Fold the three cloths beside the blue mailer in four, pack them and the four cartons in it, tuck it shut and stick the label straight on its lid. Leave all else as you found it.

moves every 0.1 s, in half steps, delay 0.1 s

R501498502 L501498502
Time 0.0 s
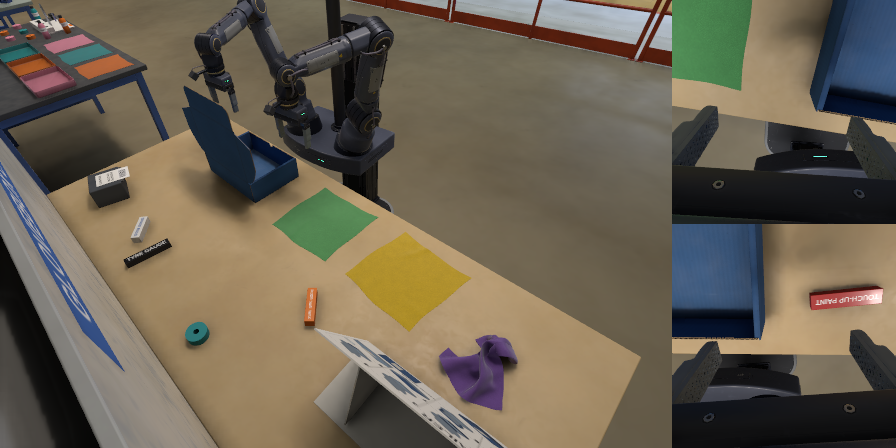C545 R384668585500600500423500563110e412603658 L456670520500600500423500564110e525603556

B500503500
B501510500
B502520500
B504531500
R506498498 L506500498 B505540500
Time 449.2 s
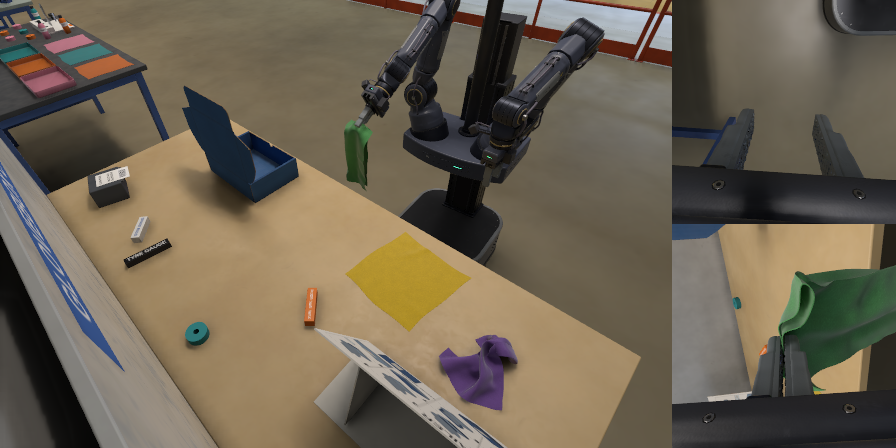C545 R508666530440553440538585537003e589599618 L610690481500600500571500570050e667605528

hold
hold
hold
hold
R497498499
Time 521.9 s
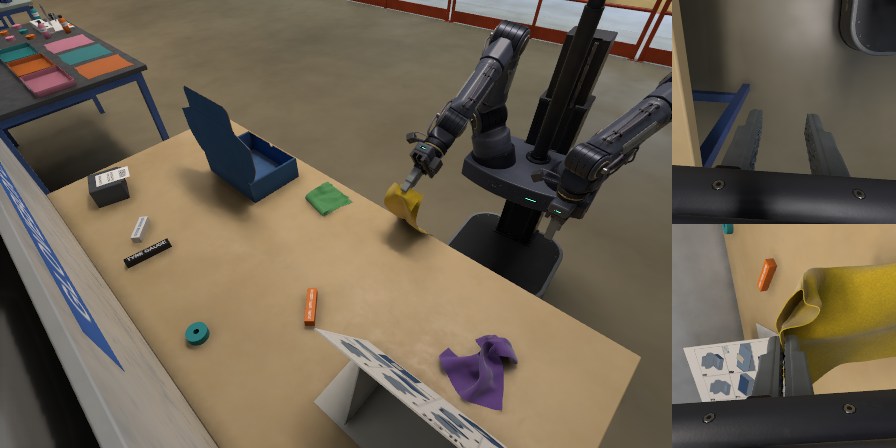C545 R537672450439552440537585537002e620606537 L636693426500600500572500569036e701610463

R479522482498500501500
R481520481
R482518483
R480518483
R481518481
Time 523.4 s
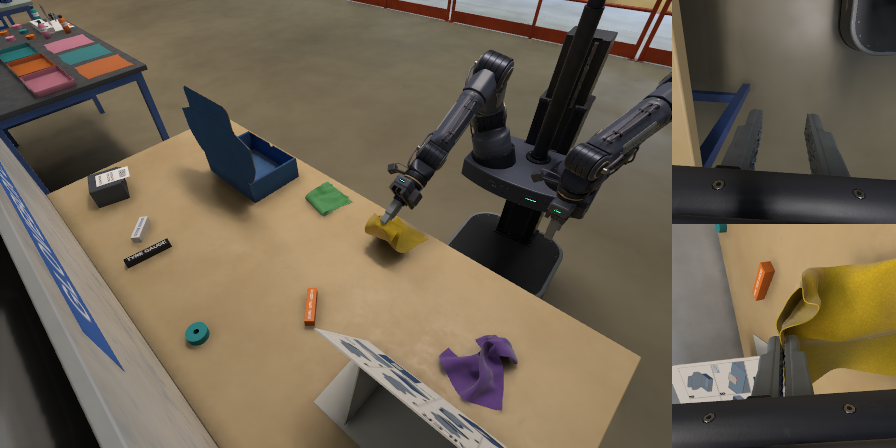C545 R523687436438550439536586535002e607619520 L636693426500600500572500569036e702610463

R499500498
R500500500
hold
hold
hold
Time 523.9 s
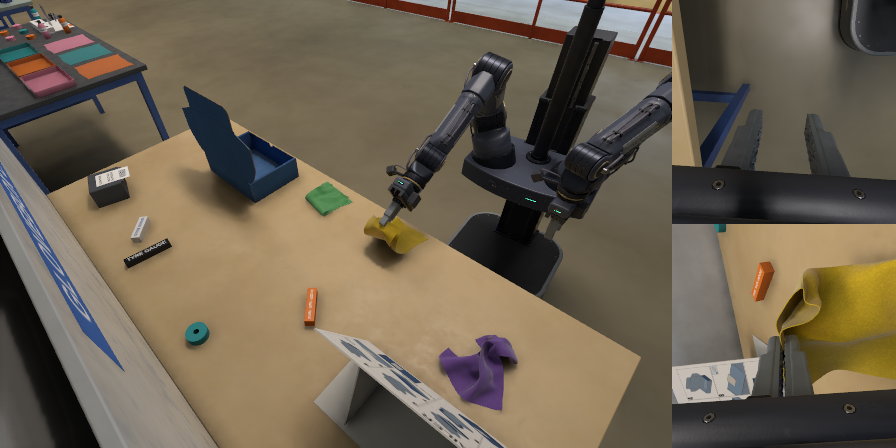C545 R522688435438550439536586535002e607620519 L636693426500600500572500569036e702610463

hold
R503502503
R504506505498500501500
R504510505
R504514507499500503500
R507516508497500503500
R511520509497500503500
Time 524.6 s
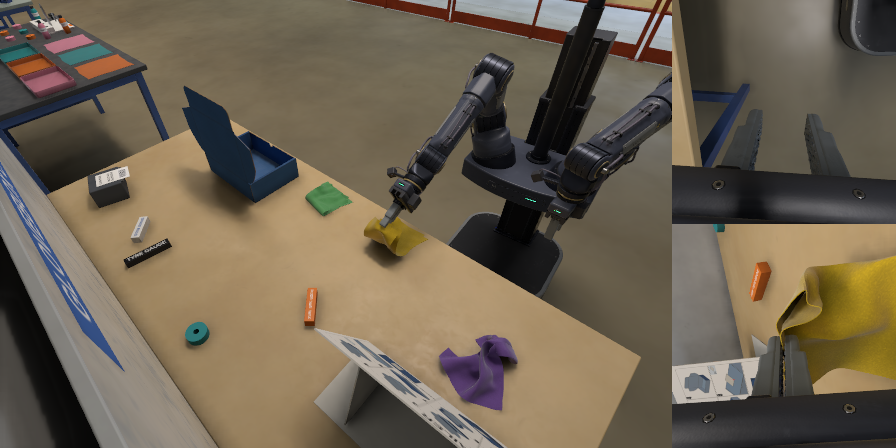C545 R523691436438549439535587534002e608621518 L636693426500600500572500569036e701610463

R512520511497500503500
R513518515497500503500
R514516518497502503500
R518512517497502503500
R519512519497502503500
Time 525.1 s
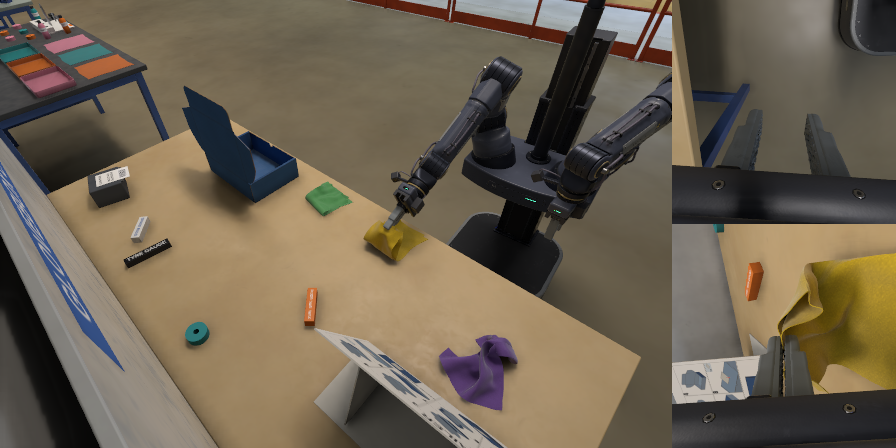C545 R526696439436545438532589531002e615622513 L636693426500600500572500569036e701610463

R519512519497500503500
R521512520497500503500
R521512520497500503500
R521514520497500503500
R519514519497502503500e526512483
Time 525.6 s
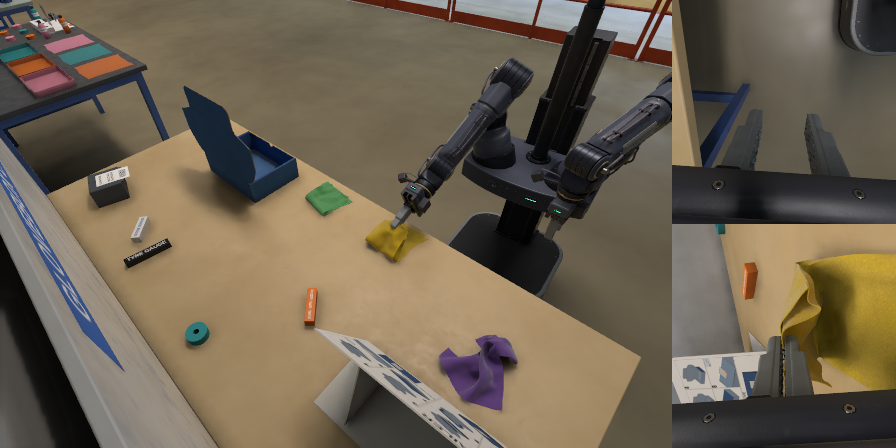C545 R531700444435542436530591529002e619623512 L636693426500600500572500569036e701610463

R519514519497502503500e526514483
R519514519497500503500e523512486
R517514520497500505500e519512487
R516514518497500505500e517512486
R516516518497502503500
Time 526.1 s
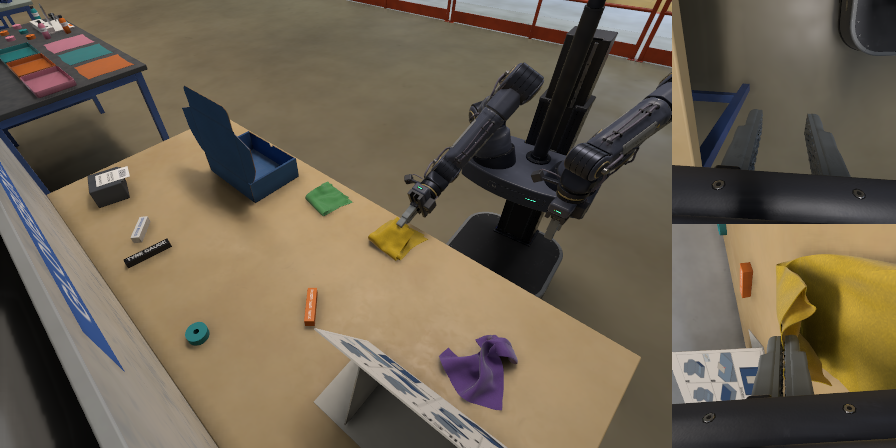C545 R537704449433537436527593526002e627626508 L636693426500600500572500569036e701610463

R518516517495502504500
R518516517
R516514518497500503500
R516516518495500504500
R515516514495500504500
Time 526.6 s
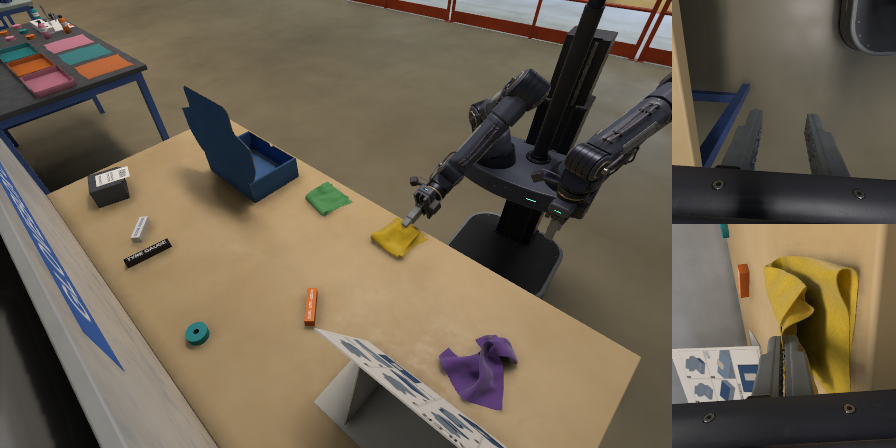C545 R542709453431533435524594523002e630630504 L636693426500600500572500569036e701610463

R512512511497500503500
R509510510497500503500
R507508508
R504506505499500503500
R503502503
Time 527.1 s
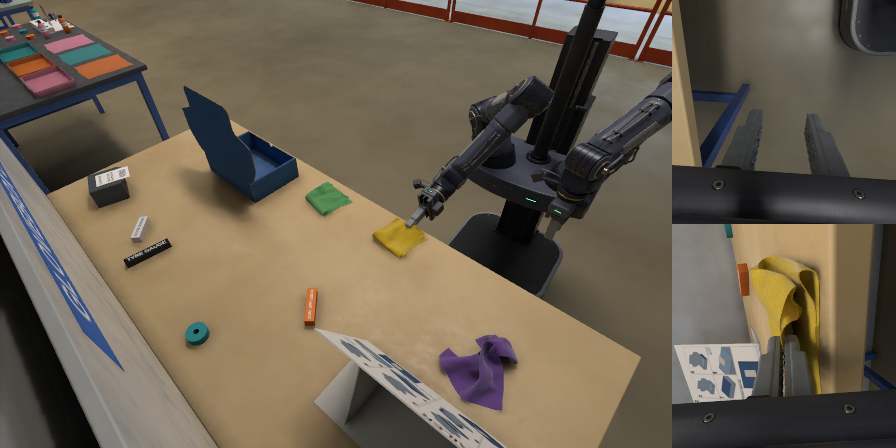C545 R544712455431530434522596520002e632633502 L636693426500600500572500569036e701610463

R503500503
hold
hold
hold
R504500505
R507502508500500500510e506502498
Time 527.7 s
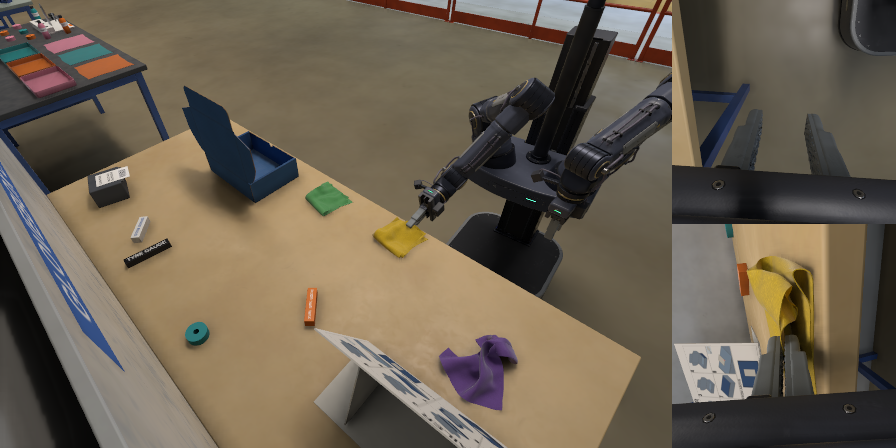C545 R545713456430529434521596520002e633633501 L636693426500600500572500569036e701610463

R506500506e506502500
R501494502500500500514e503498501
R498492501e499496503
R498492501e499496503
R499494503e499498503
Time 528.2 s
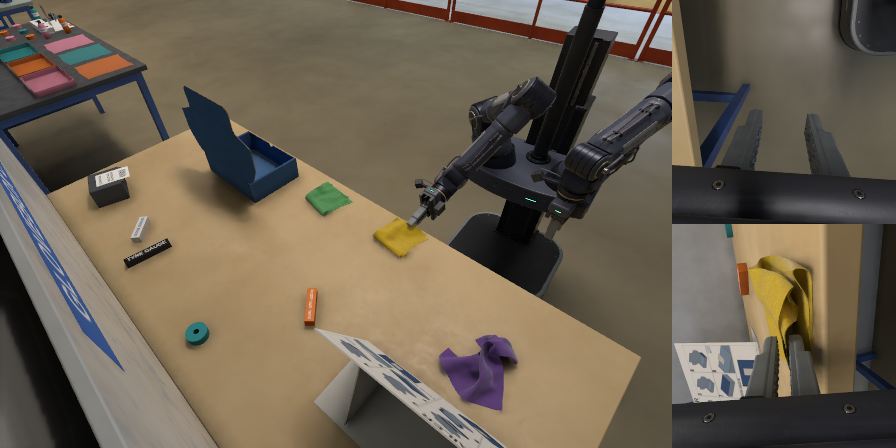C545 R545712456430529434521596520016e633633502 L636693426500600500572500569036e701610463

R501494502e501498502
hold
hold
R509498510
R520496523500500500503
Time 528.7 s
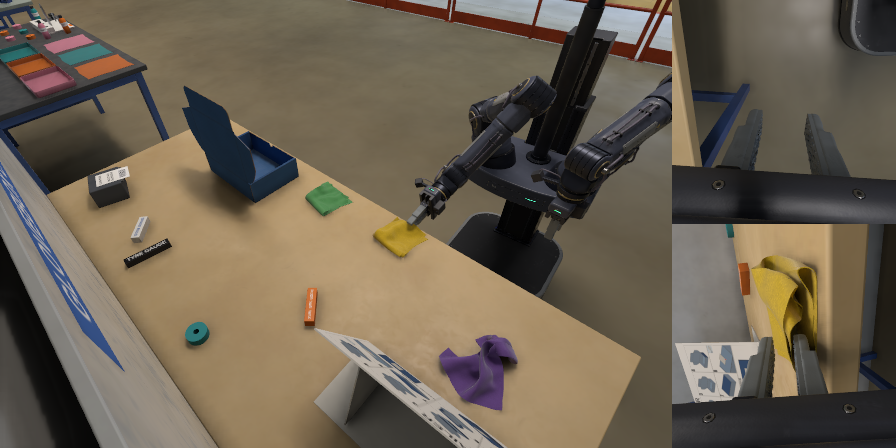C545 R546712456430529434521596520016e634632503 L636693426500600500572500569036e701610463

R535492537e525486513
R543488543499500498504e531480517
R538484532504500494500e524468528
R526480517510500491505e514458542
R522472510516500484500e508440565
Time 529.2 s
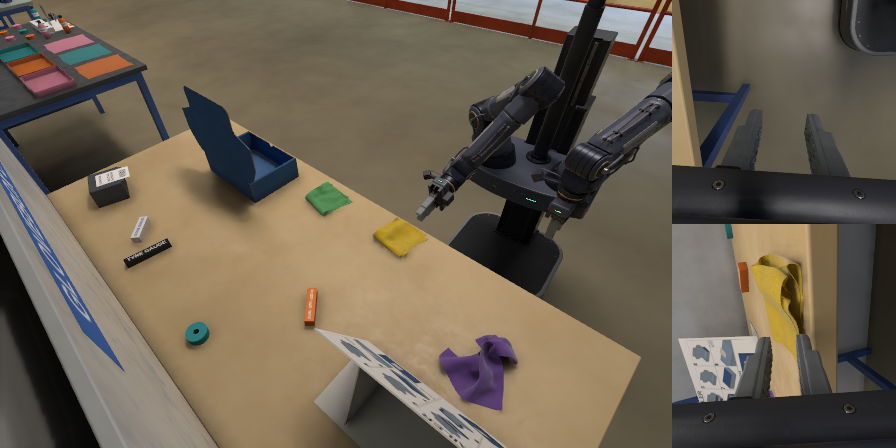C545 R554709464431531435523595521020e640627507 L636693426500600500572500569036e701610462

R524462509520500479500e502428583
R521456506522500476500e493428593
R516456503524500475505e483440590
R513454500524500475500
R511454503522500478500
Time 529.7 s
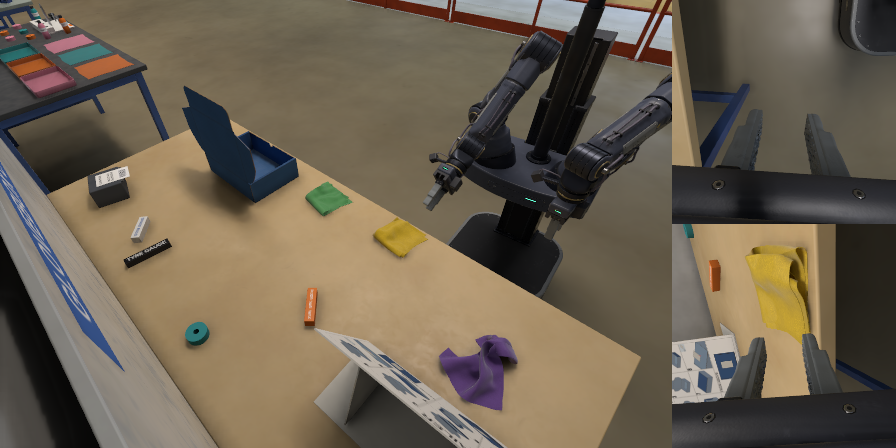C545 R560700466439555443540584538031e639610529 L636693426500600500572500569036e701610462

R509464503517500482500
R505474503512500486500
R503486501
hold
hold
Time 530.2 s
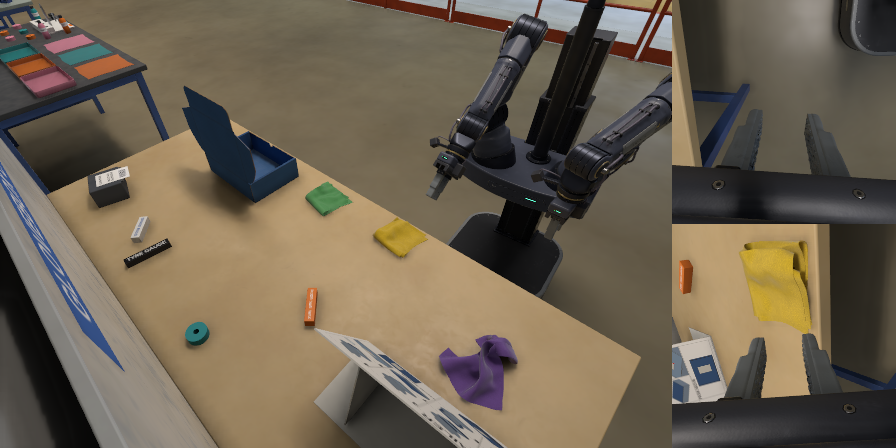C545 R562691466449571451552571549031e634603541 L636693426500600500572500569036e701610462

hold
B502501500
B508505500
B518510500
B527514500
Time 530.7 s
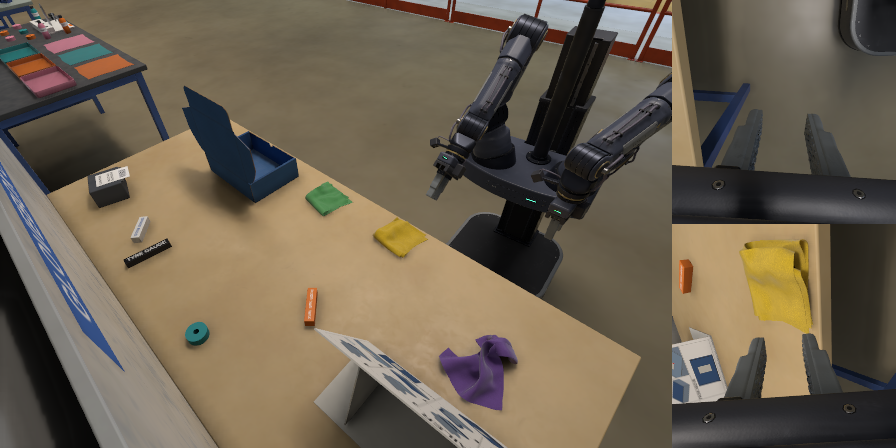C545 R561691463449571451552571548031e633603537 L636692423500600500572500569036e700610458

B535519500
B542523500
B548526500
B552528500
B557531500
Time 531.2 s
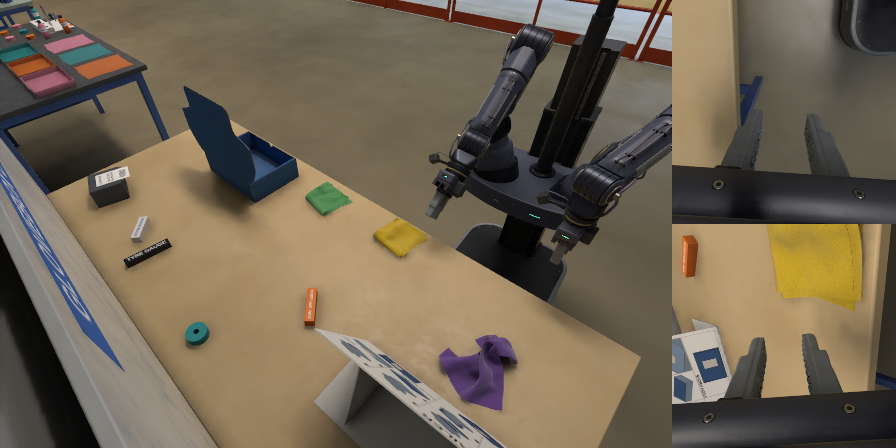C545 R557692442449571451552571548031e629603517 L631693402500600500572500569036e696611438

B560532500
B559532500
B557531500
B554529500
B550526500
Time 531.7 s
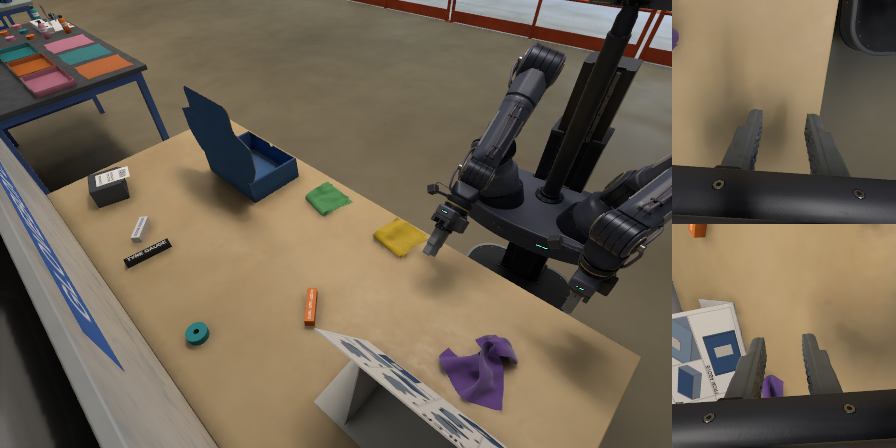C545 R550691406449571451552571548031e622603482 L624693366500600500572500569036e690610403

B544523500
R499498504500500500500 B538520500
B529516500
B521512500
R501498504 B511506500
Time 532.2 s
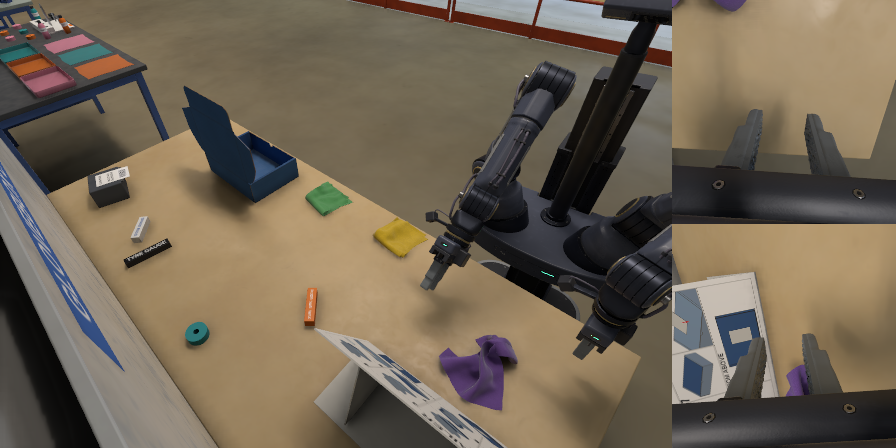C545 R544692380449571452552571549031e617603455 L619693340500600500572500569036e684610376

hold
hold
hold
hold
R500500500500498500500
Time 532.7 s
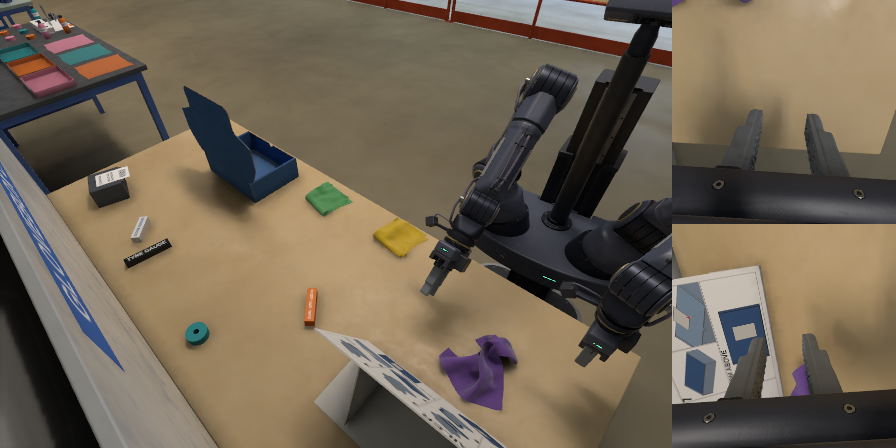C545 R544691378449571451552571548031e617603454 L618693338500600500572500569036e684610375

R502498499502496499500
R503498497504494501500 L498498501
R506498492505490503500 L497498497500502500500
R507500489507486502500 L496500495
R507500489509484501500 L494500496500502500500
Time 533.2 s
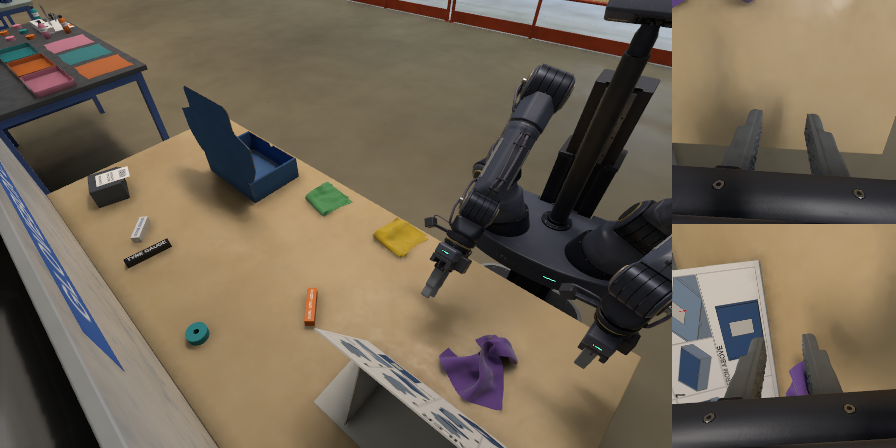C545 R544691377451572451548570553031e615603454 L618693338500600500573500569036e683611375

R510500486509480501500 L494500494
R513500481511476503500 L493500492500502500500
R512500479514472504500 L491500492500504500500
R512502479516470503500 L491500490498504501500
R514502479516468503500 L490500489498504501500
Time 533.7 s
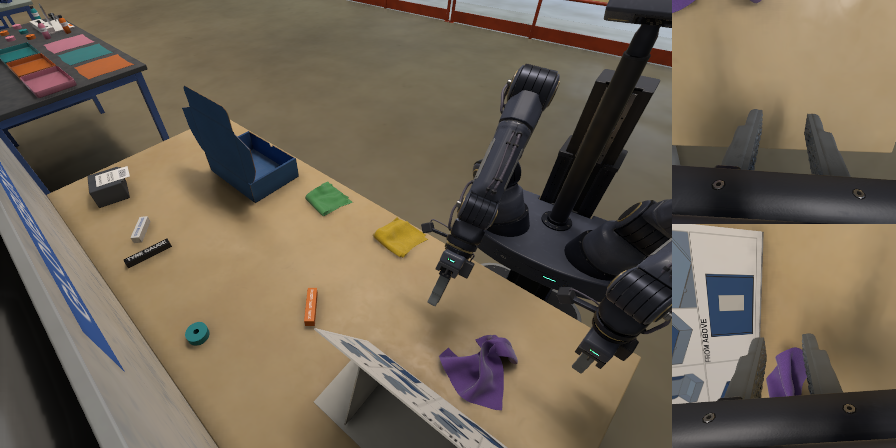C545 R547692372459576450534564569031e606603456 L616693335500600500574500567036e681612373

R514500479518466503500 L490500489500504500500
R513500481518468503500 L491502490500504500500
R513502481516466503500 L490502489500504500500
R513504481516466503500 L490500489500504500500
R511504482516468503500 L490500489500504500500
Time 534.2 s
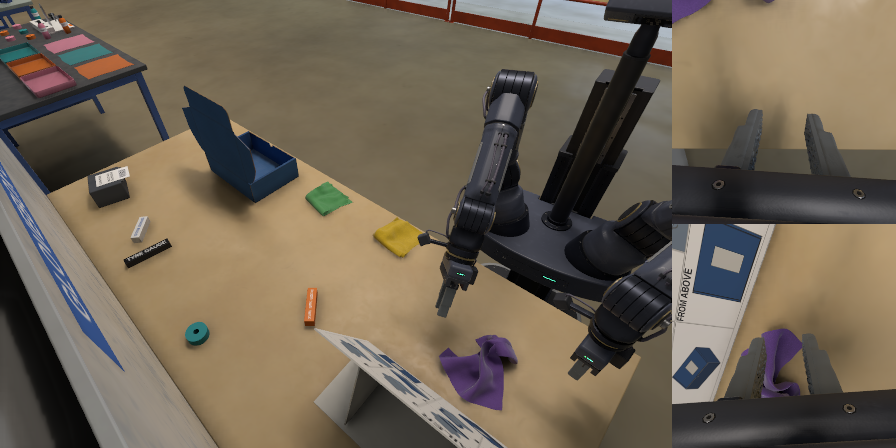C545 R550693366472583452508552585031e596605456 L613694332500600500577500564036e678614370

R511504484516468503500 L490500489
R510502484518468503500 L491500490500504500500
R508502485518468503500 L491500490
R510504486516468503500 L490502489500504500500
R508504487516466503500 L490502489498504501500
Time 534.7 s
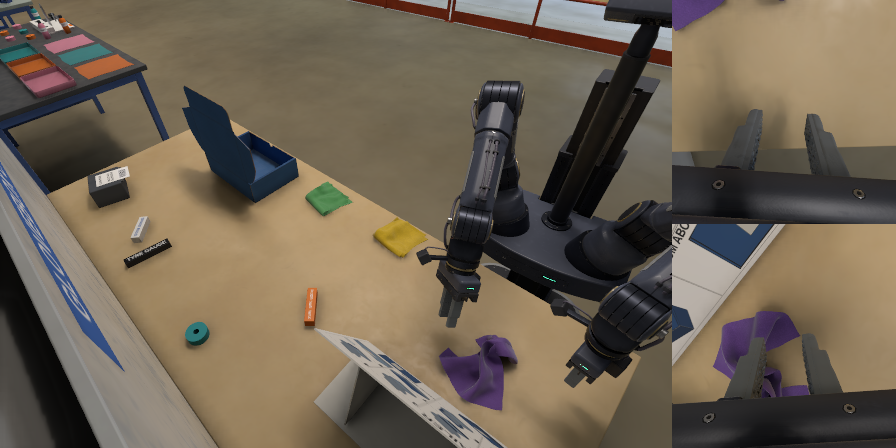C545 R553694360484590460477536591031e588609450 L610694328500600500579500562036e674617368

R506504487518468505500 L490500489498504501500
R506504487516468505500 L490500489500504500500
R507504489516468503500 L491500490500504500500
R503506491518468503500 L491500490500504500500
R503506491518466503500 L490500489500504500500
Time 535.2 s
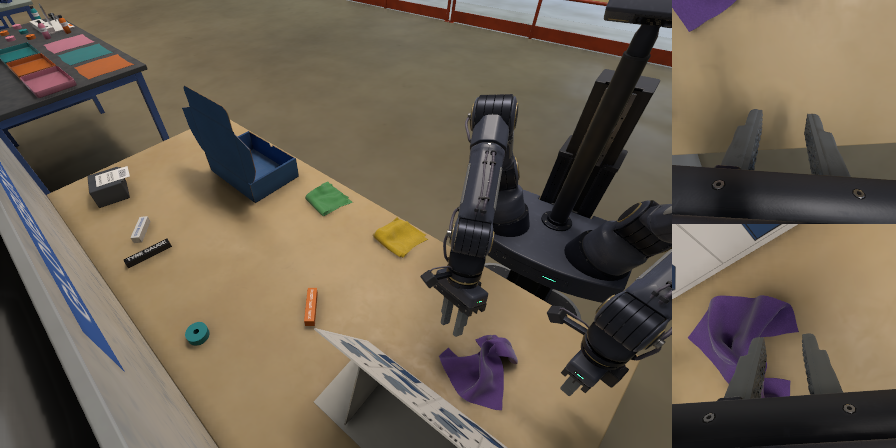C545 R555696357491595471451522585031e585613444 L607695325500600500581500559036e672619366

R504504492516468503500 L490502489500504500500
R502504493516468503500 L490500489
R502506493516468503500 L491500490500504500500
R502506493516466503500 L490502489500504500500
R500508494511466503500 L490500489498504501500
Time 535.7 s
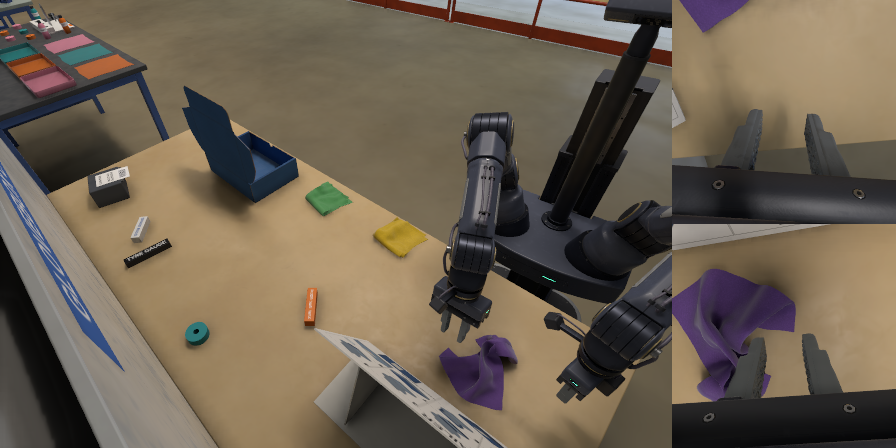C545 R555698354496599486424506565031e582621434 L604696321500600500583499555036e668623363

R500510494509466501500 L490500489498504501500
R501512496508466499500 L491500490500504500500
R501514496508466499500 L492502490
R499516496508468499500 L492500490500502500500
R501516496508472499500 L493500492498504501500
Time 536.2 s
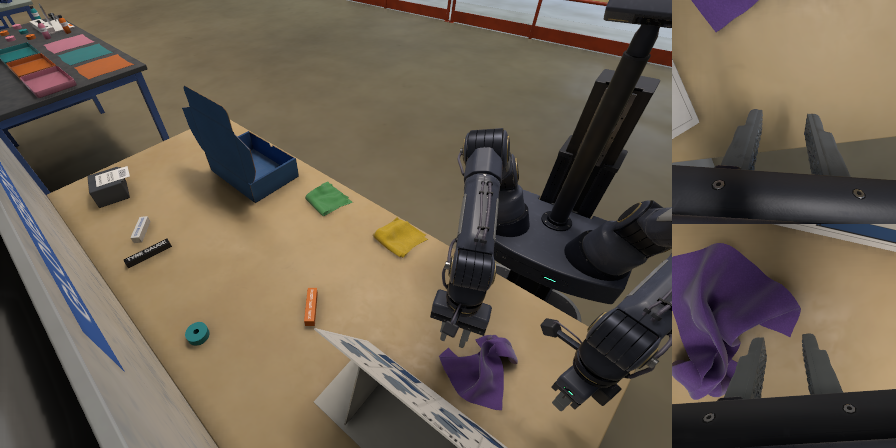C545 R555701352499600494407501537031e579628429 L601696317500600500585500553036e664626362

R499512498506476500500 L494500494
R500510500504480499500 L494500494500502500500
R500508500504484499500 L495498497
R500506500504488501500 L497498499
R500502500503492501500 L497498499
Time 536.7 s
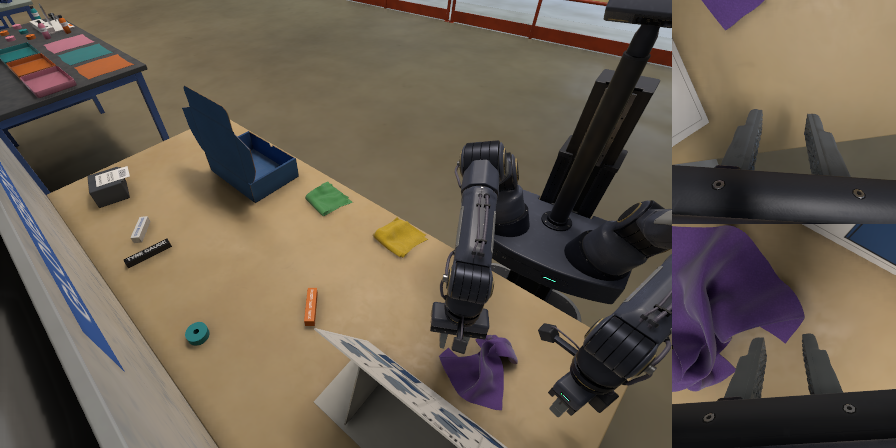C545 R555705351500600500402500518031e578632425 L599696315500600500586500551036e663628361

R501502502500496500500 L500500500500502500500
R501502502500498500500 L501500502
hold
hold
hold
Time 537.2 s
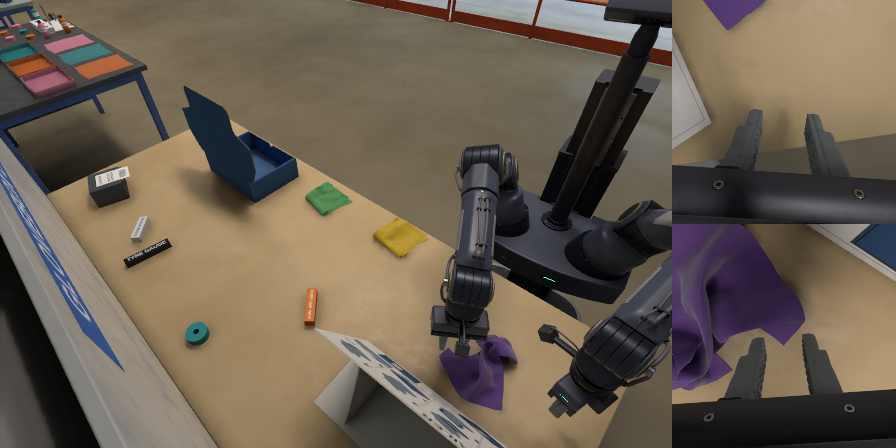C545 R555705351500600500401500515031e578632425 L599697315500600500587500550036e662628360

hold
hold
L501498504
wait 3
R502508508500502500497 L501498502
R504520511
R504530511499504498500
R502536508
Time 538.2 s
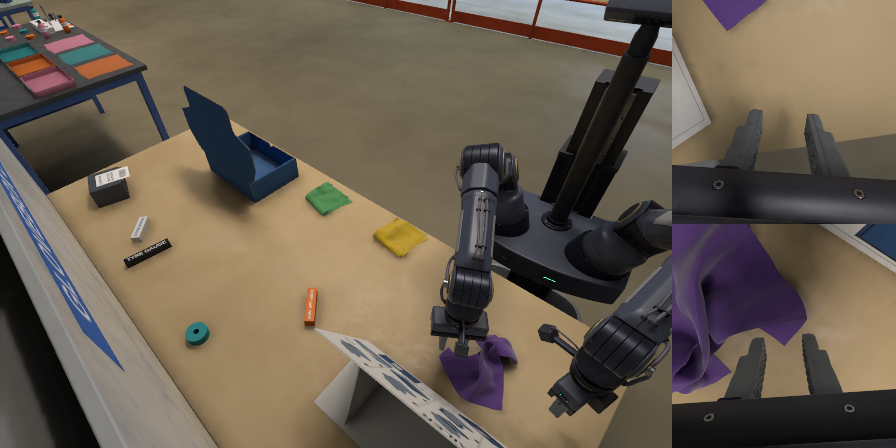C545 R555710352500600500401500517028e577632425 L599696315500600500587500550036e662628361

R501534502500502500500
R499526498
R500514500
hold
R501498502
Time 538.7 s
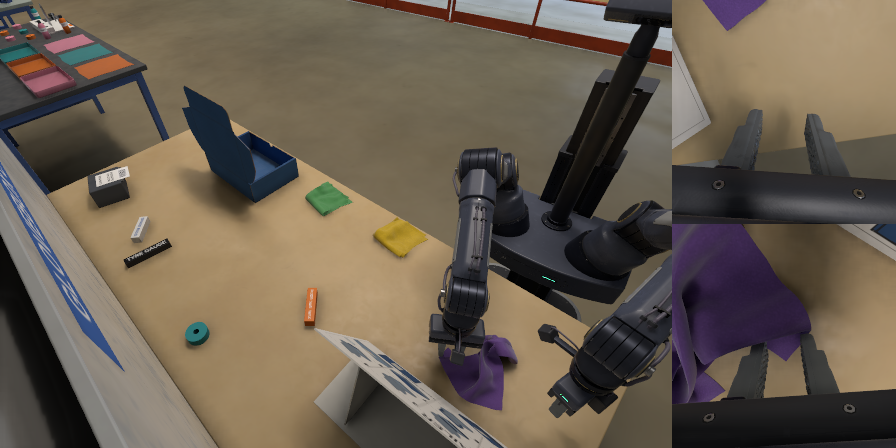C545 R555716352500600500402500518028e577634424 L599697315500600500587500550036e662628361

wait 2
R503506501
R503512501498500501500
R501512502
R499506503
R501508502500500500497
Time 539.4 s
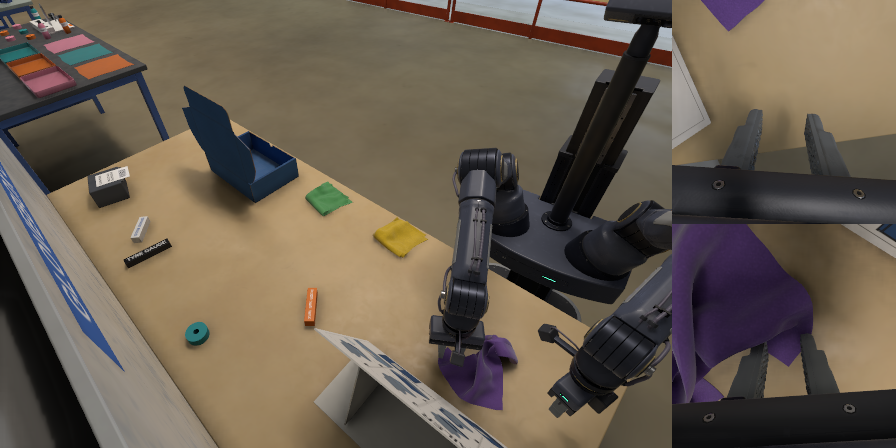C545 R555717352500600499402500518028e577634424 L599696315500600500587500550036e662628361

hold
hold
hold
R501506502
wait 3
R501506504500500500496
hold
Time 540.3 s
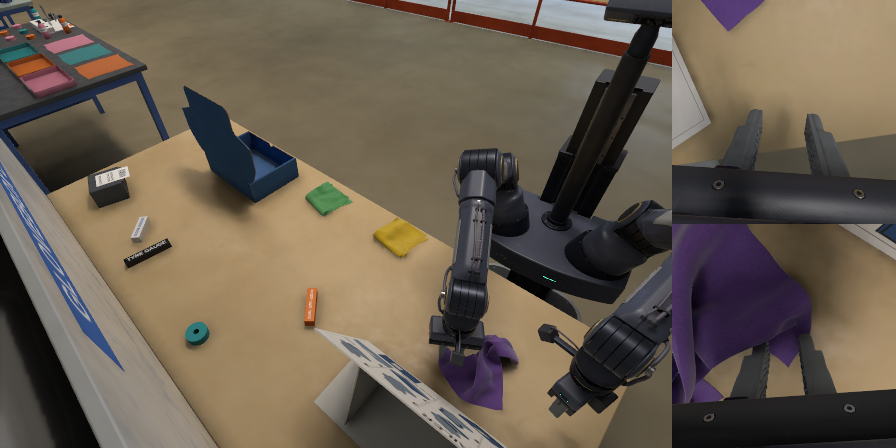C545 R555717352500600499402500518025e577634424 L599697315500600500587500550036e662628360

hold
hold
R501506502502500499497
hold
R501506504500500500497
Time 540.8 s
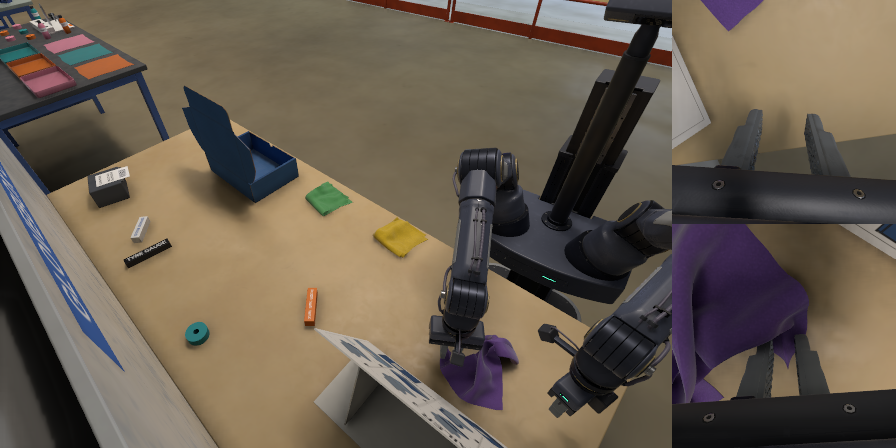C545 R555717352500600499402500518018e577634424 L599696315500600500587500550036e662628361

R501508504500500500491
hold
R501506504500500500509
R501506504500500500506
hold
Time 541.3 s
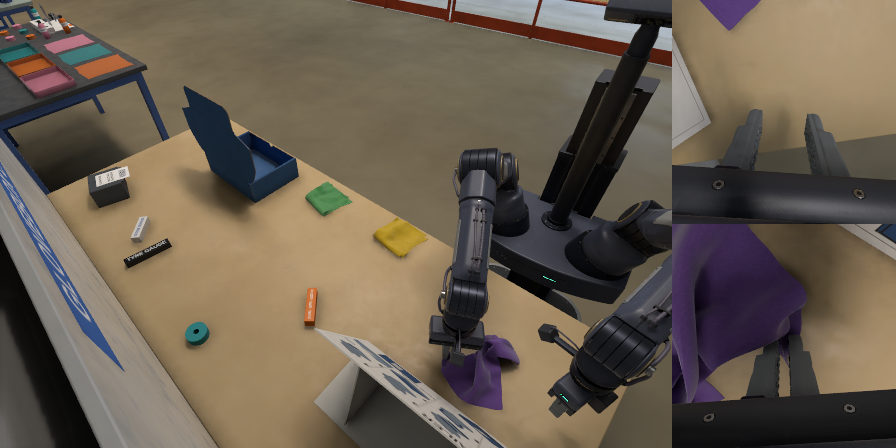C545 R555717352500600499402500518008e577634424 L599696315500600500587500550036e662628361

hold
hold
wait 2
R501508502
hold
R501506502502500499496
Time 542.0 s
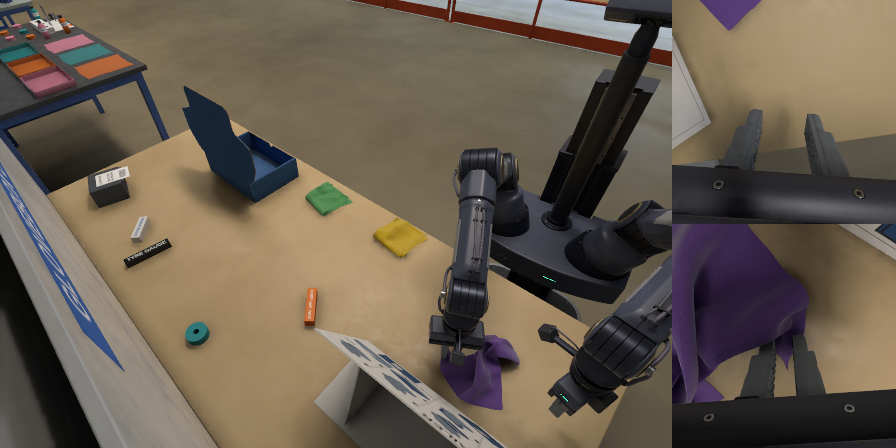C545 R555717352500600499402500518014e577634424 L599696315500600500587500550036e662628361

hold
hold
hold
R501508504
hold
R501506504
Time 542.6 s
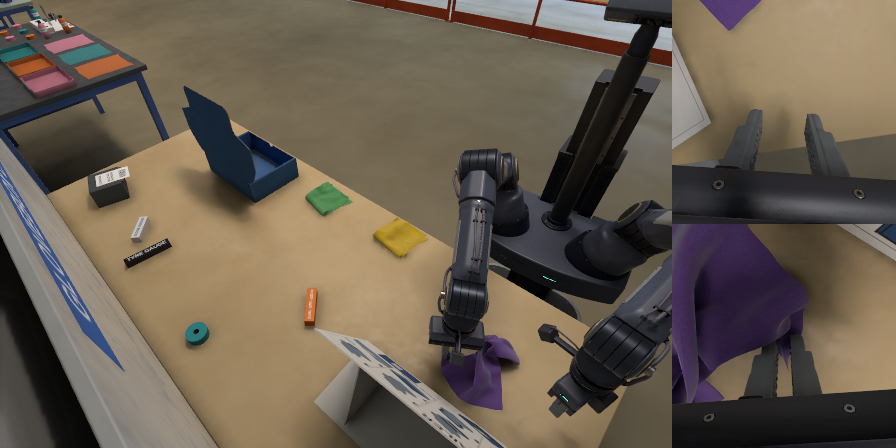C545 R555717352500600499402500518011e577635424 L599697315500600500587500550036e662628360

hold
R501506504500500500497
R501508504500500500506
hold
R501506504
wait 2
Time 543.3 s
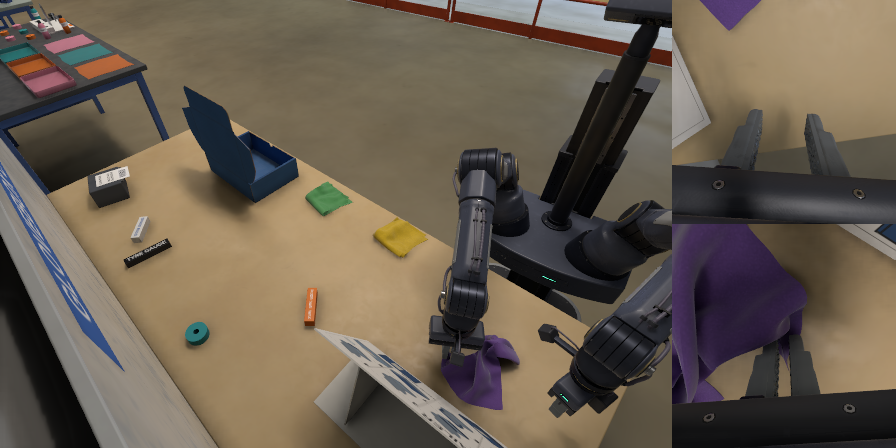C545 R555717352500600499402500518007e577634424 L599696315500600500587500550036e662628360

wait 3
R501508504
R501508504502500499506
R501506504
hold
R501508504500500500500
hold
R501506504500500500490
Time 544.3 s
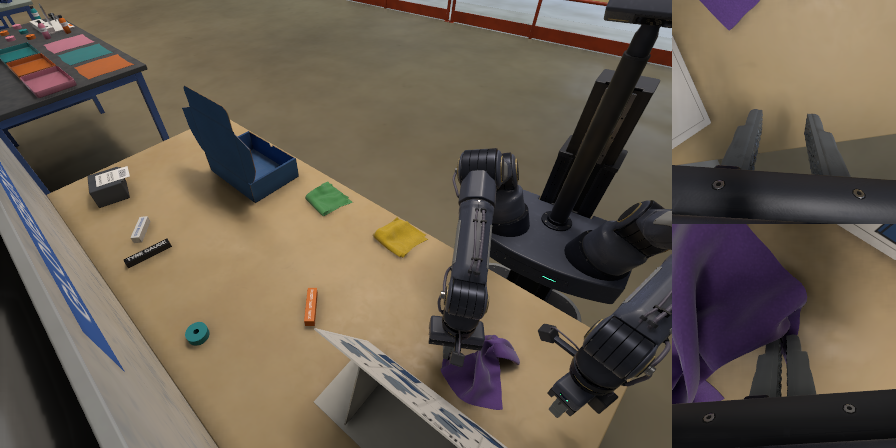C545 R555717352500600499402500518004e577634424 L599696315500600500587500550036e662628361

hold
R501508504502500499505
hold
R501506504
hold
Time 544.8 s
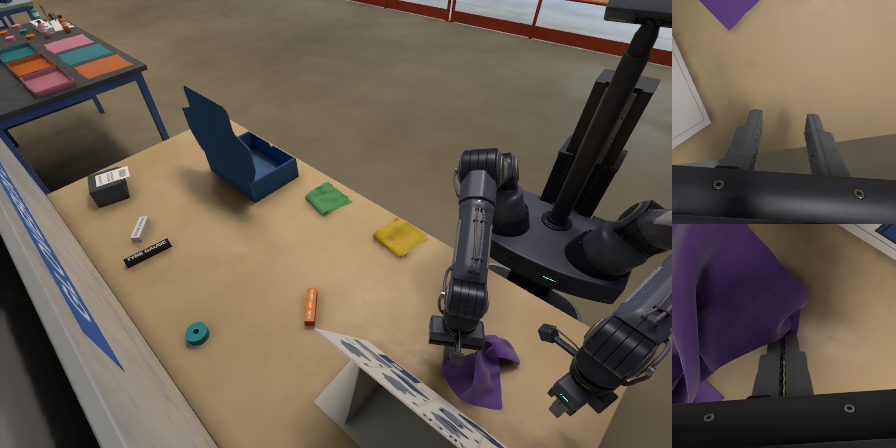C545 R555717352500600499402500518002e577634424 L599696315500600500587500550036e662628361

hold
R501508504500500500495
hold
hold
R501506504
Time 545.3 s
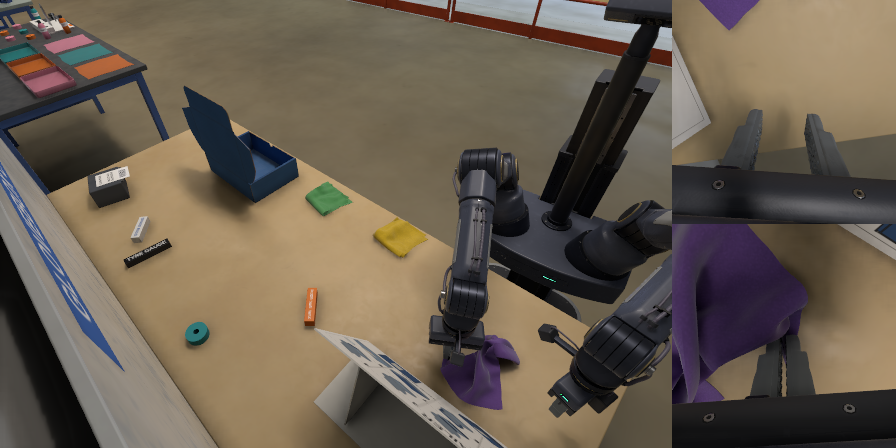C545 R555717352500600499402500518004e577634424 L599696315500600500587500550036e662628361

hold
hold
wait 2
R501506504500498500500 L496498501
R501504504499496498500 L492498502
R499500504499492496500 L486498502
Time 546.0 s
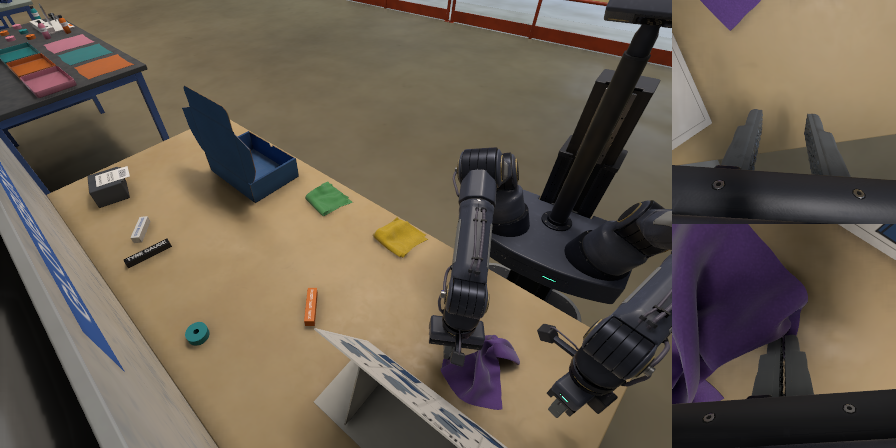C545 R555717352500600499401500516002e576634424 L598697315500600500587500550036e662628360

R497498505499488496500 L482498502
R496492508496484495500 L476500504500502500500
R496488508496480495500 L470500506500502500497
R496488508494478496500 L468500504498502501500
R496492506494476496500 L468502504
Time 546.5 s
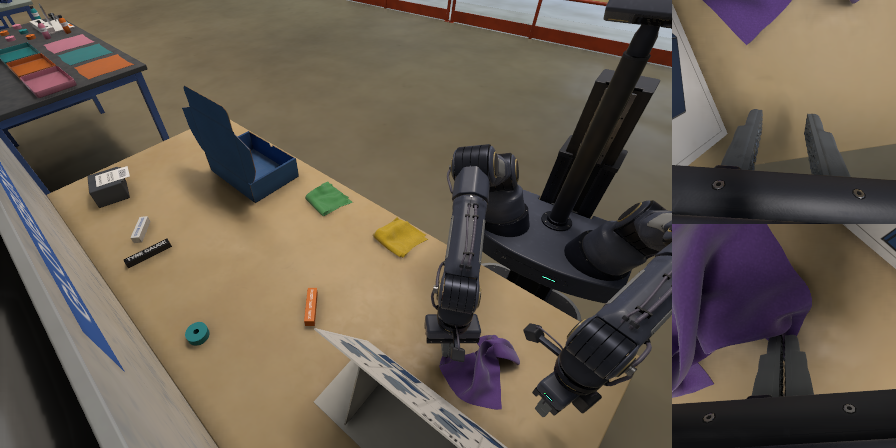C545 R554716353505600496400505500002e573633427 L591697316500600500587500549036e655632360

R494494506492476496500 L469502508500502500500
R492494507493476498500 L471504507
R494494506493474498500 L473504509501502502500
R494494506493474498500 L476504510501504502500
R494494506493476498500 L476506510
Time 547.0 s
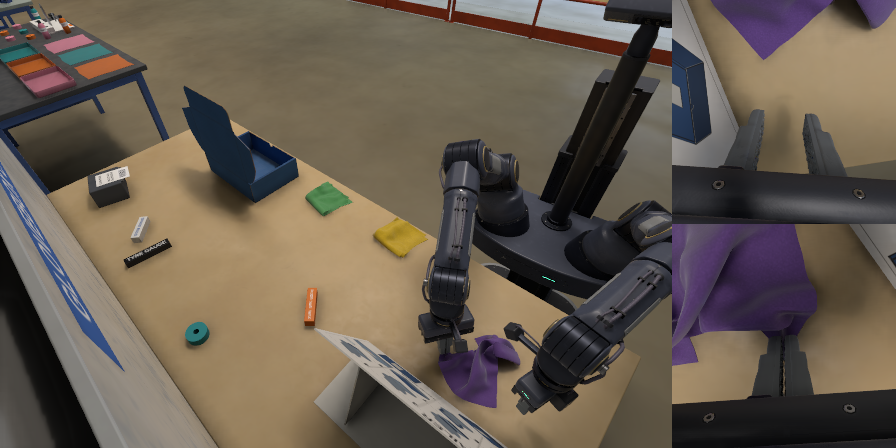C545 R552715354508599492403506478002e570633430 L584698317500600500588500548033e650636361

R492496507493476498500 L478506509498502501497
R493496504493476498500 L480506511
R493496504493476498500 L482506510500502500496
R493496504494476500500 L484508509500502500500
R491496505493474498500 L485508511500502500500
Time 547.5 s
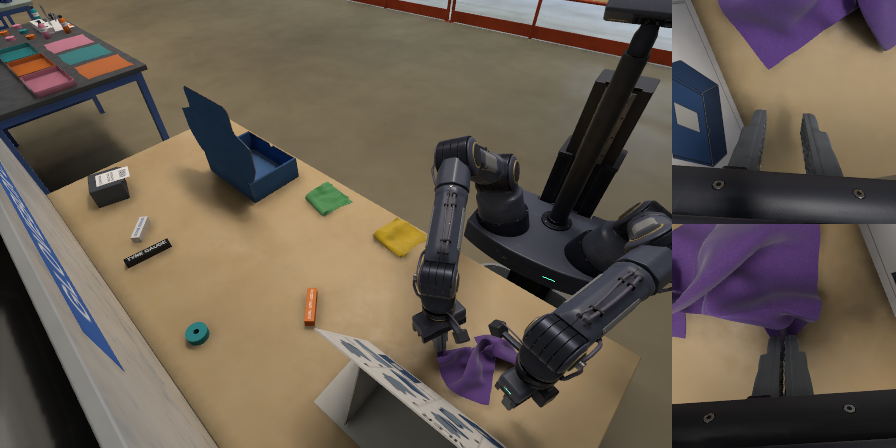C545 R550714355512599488410506456002e566633434 L578700319500600500589500546029e644640362

R491496505493474498500 L486508515500502500500
R493496504493476498500 L488510514500504500500
R493498504496478499500 L492514513498504501497
R493498504496478499500 L494518515498504501500
R495498504496482499500 L498516513
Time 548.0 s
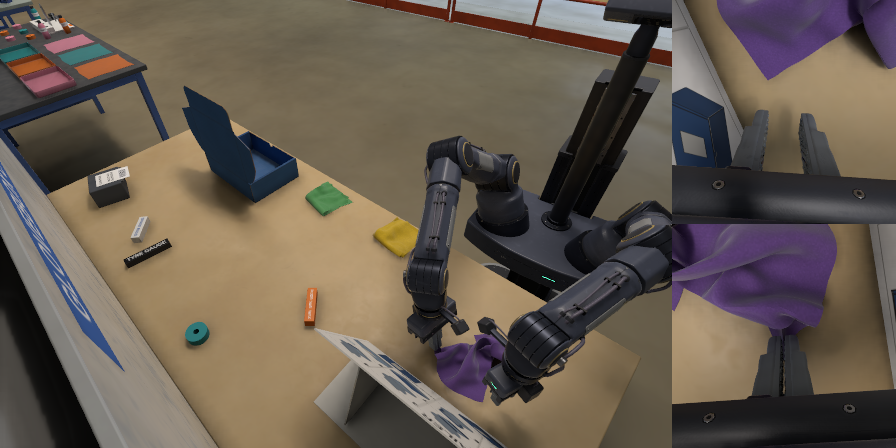C545 R547713356517598486423504437002e562634436 L574703323500600499590500543026e642642363

R497498503496486499500 L499512511500502500500
R499498503497490499500 L501508508
R499500503497494499500
L501502502
L503500501
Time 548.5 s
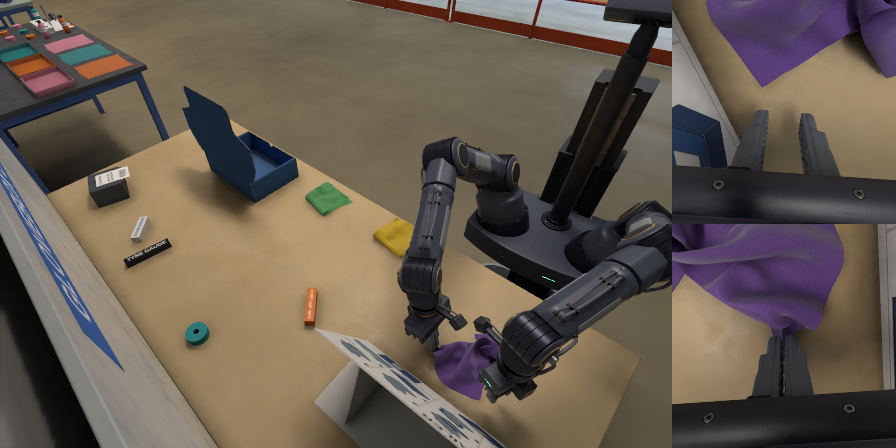C545 R546713357519597485430503429002e560636438 L573706325500600499591500542026e642641363

hold
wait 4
R502498499
hold
R503498501
hold
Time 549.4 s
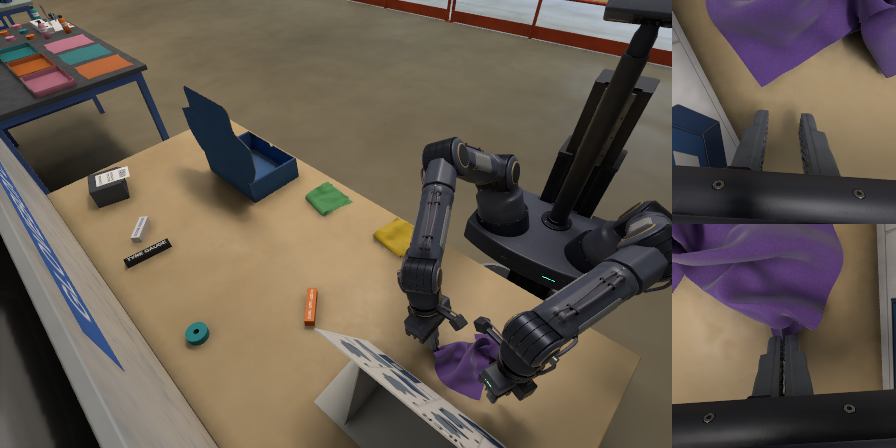C545 R546713356519597485430503429002e560636437 L573706325500600500591500542026e642641363

hold
L497502505500504500500
L494506506500506500500
L487510511501508502500
L483512514501510502500
L482514514500510500500
